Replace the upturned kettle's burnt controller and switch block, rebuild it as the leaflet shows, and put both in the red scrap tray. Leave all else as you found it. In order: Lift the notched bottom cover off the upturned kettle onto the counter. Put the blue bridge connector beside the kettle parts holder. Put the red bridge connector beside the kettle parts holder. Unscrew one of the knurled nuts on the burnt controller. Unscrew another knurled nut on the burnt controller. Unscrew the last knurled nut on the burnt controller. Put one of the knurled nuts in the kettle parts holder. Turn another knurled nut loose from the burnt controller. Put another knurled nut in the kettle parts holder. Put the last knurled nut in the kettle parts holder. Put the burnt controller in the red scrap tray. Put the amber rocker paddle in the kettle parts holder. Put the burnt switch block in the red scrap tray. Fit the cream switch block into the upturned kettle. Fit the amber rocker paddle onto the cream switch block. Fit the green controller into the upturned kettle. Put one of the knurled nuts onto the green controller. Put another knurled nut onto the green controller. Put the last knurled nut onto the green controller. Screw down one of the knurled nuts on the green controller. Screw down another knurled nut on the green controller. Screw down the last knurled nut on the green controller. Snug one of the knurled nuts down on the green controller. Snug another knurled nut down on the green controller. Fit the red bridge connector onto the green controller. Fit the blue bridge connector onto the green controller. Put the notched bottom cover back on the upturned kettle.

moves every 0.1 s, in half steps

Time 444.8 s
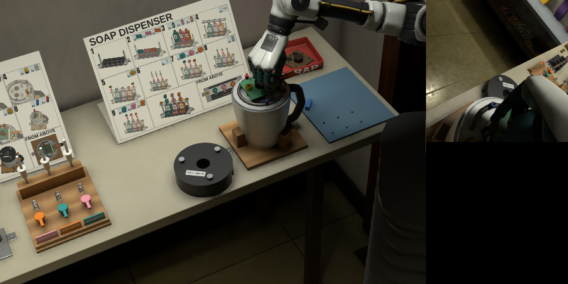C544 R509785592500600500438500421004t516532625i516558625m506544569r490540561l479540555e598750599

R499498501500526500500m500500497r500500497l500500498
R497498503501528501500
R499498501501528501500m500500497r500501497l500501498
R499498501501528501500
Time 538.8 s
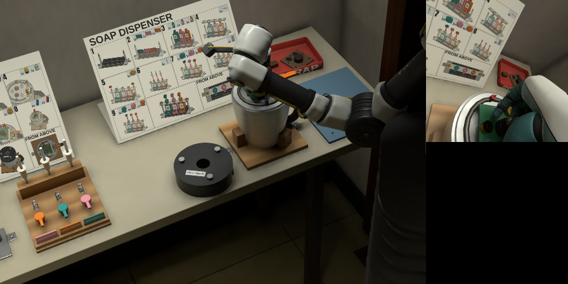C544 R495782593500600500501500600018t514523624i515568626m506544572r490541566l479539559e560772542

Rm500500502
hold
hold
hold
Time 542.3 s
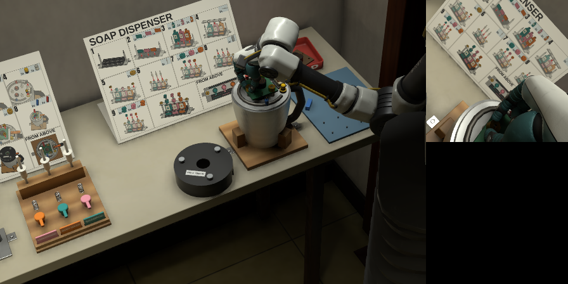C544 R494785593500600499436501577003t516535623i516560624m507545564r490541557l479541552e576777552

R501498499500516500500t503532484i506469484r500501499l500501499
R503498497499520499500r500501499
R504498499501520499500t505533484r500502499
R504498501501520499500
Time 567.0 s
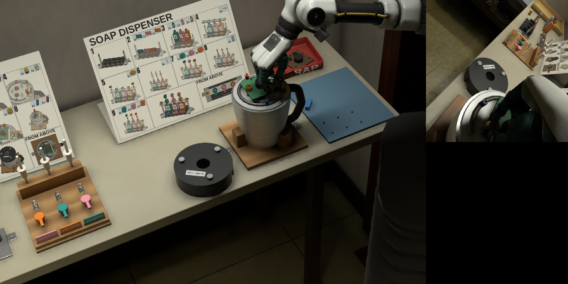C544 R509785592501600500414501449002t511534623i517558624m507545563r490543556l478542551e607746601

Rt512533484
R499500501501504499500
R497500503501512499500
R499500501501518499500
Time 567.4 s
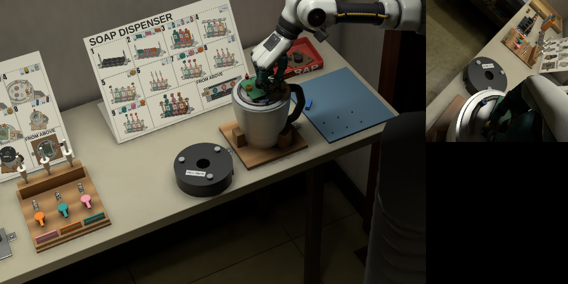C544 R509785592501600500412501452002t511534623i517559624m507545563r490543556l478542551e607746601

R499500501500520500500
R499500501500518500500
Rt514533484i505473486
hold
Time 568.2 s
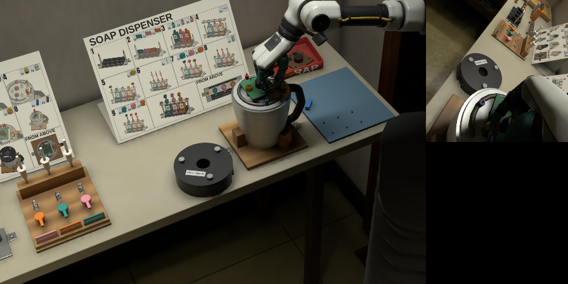C544 R509785592501600499408501461002t510534623i516558624m507545563r490543556l478542551e609746601

R497500503503514500500
R499500501500518500500
R499500501500518500500
Rt515533483
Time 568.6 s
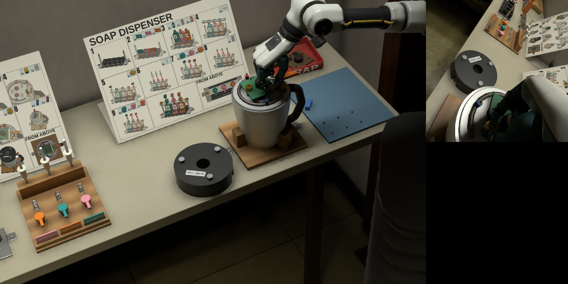C544 R509785592501600499404500470002t511534624i518559624m507545563r490543556l478542551e610746600

R499500501501506499500
hold
hold
Rt513526489i502479490
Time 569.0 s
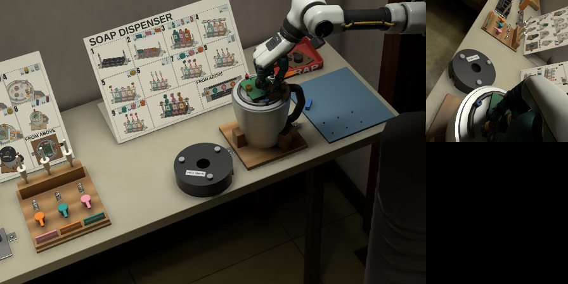C544 R509785592501600499404501472002t512535623i518559624m507545563r490543556l478542551e610746600

R500498500501496499500t505509498i500492498
R500494497500466500500t499499500i499501500
R501490493500432500500t499497500i498503500
R501490496499412501500t500496500i499503500
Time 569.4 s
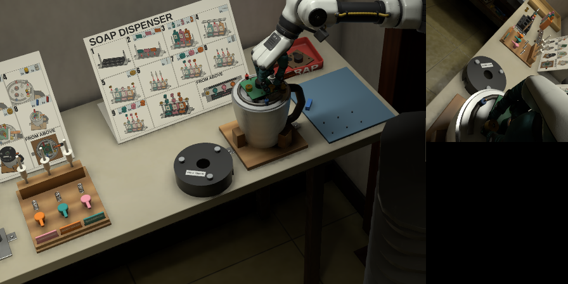C544 R509785592501600500417501445006t511532624i518562625m507545563r490543556l478542551e608745602

R499492496499408501500
R497498497500436500500t500498500
R496502496501472499500
R499504496t501497500i499500500m500499504r500498503l500499503
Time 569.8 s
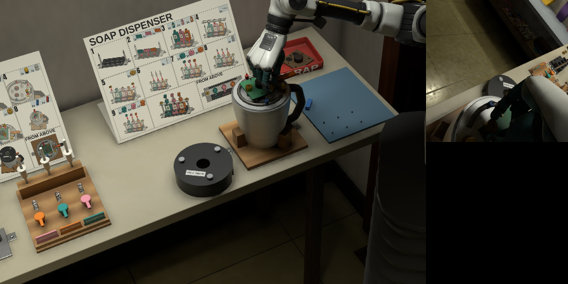C544 R509785592501600500442501418009t511530624i518563625m507545563r490543556l478542551e597750598

R503502497t504503501i498499501m500499512r500497510l501497509
R501500499i498499501
Rt502500500i498502500
Rt502505498i500496498m500500501r500500501l500500501
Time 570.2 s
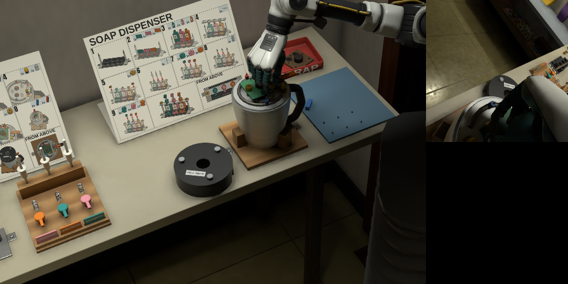C544 R509785592501600500442501418008t514530624i515563625m507544574r490540566l479539559e596751598

Rt502510497i501491497m500500497r500500497l500500498
Rt502514496i502488496l501500497
Rm500500497r500500497
Rt501513496m500500497r500500497l501501497
R500500497i501490497m500500497
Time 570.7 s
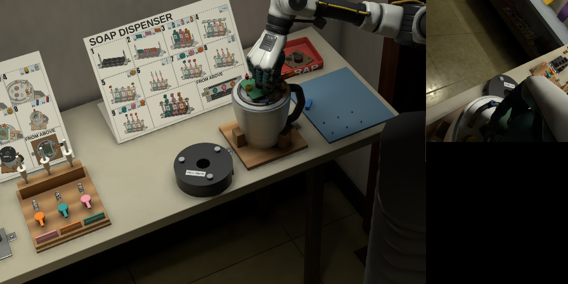C544 R509785592501600501442501419005t515532624i516560624m507544570r490540562l479539556e596751598

Rm500500497r500500497l500500498
Rt502520493i503483494m500500497r500501497l500500498
Rt504531487i506473487m500500497l500500498
R500500497500504500500t504532486i506471486m500500497r500501498l500501498
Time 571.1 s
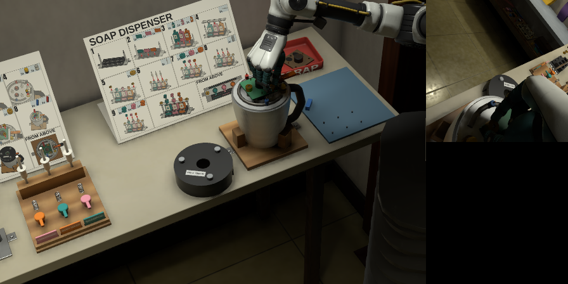C544 R509785592501600500442501419004t515533624i516560624m507544567r490541559l479540553e596751598

R500500497500510500500t504532485m500500497r500501498
R500500497500516500500t504532485l500501499
R500500497500520500500i506471486m500501498r500501499l500501499
R500500497500520500500
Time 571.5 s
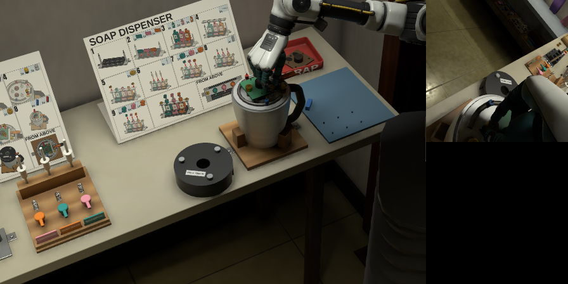C544 R509785592501600500434501424003t515533624i516559624m507544564r490541557l478541552e599749599

R500500497500520500500
R499500499501522499500r500501499
R499500499501522499500
R499500499500520500500
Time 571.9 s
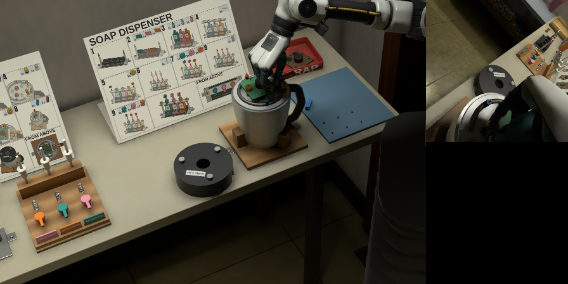C544 R509785592502600500424501435003t513533624i516559624m507545563r490542556l478541551e603748600

R499500501500520500500
R499500501500520500500
R499500501503522500500
R499500501503518500500
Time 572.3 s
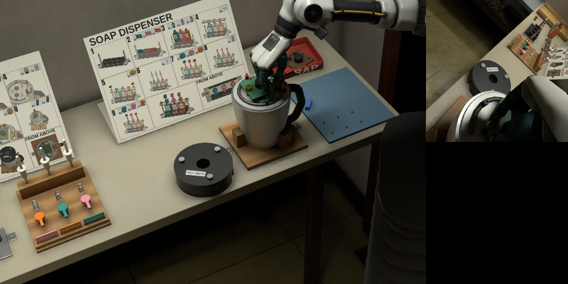C544 R509785592501600500416501445003t512534623i516558624m507545563r490543556l478541551e606746601

Rt509532485
hold
hold
R499500501500510500500
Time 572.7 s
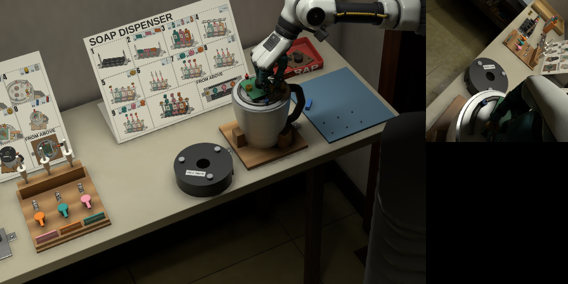C544 R509785592501600500414501449003t511534623i516558624m507545563r490543556l478541551e607746601

R499500501500516500500
R497500503501520499500
R497500503501520499500t511532485i505473486
R499500501503514500500
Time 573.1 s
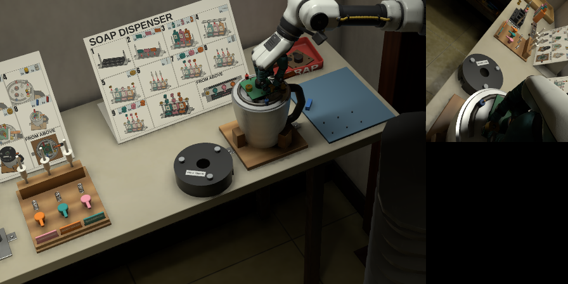C544 R509785592501600499408501460003t511534623i517558624m507545563r490543556l478541551e608746601

R500500503
hold
Rt512532485
hold
R499500501500506500500
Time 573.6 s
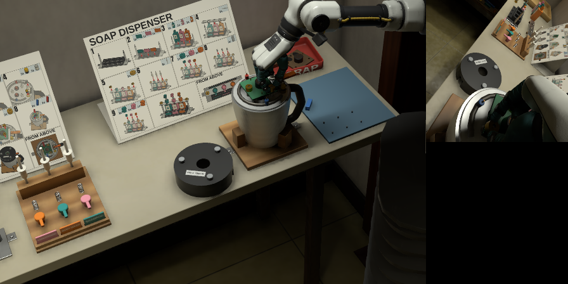C544 R509785592501600500408501461002t511534623i517558624m507545563r490543556l478541551e609746601

R499500501500512500500t513532484
R500500503500516500500
R500500503501518499500
R499500501501516499500t514532484
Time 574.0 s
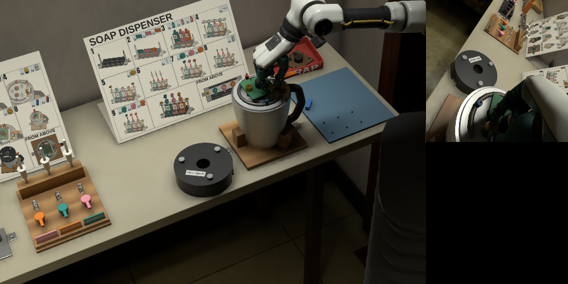C544 R509785592501600499404501471002t511534623i518558624m507545563r490543556l478541551e610746601

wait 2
Rt516532484
hold
Rt513525490i502479491
R500498503t504509498i500493498
R500496500501496499500t500499500i500501500
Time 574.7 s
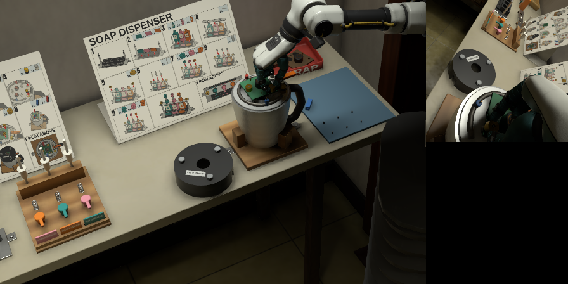C544 R509785592501600499404501472003t511534623i518559624m507545563r490543556l478541551e610746600

R501494499500466500500t500497500i500503500
R501490496499432501500t500496500i500503500
R500490497500412503500
R499492496499408501500
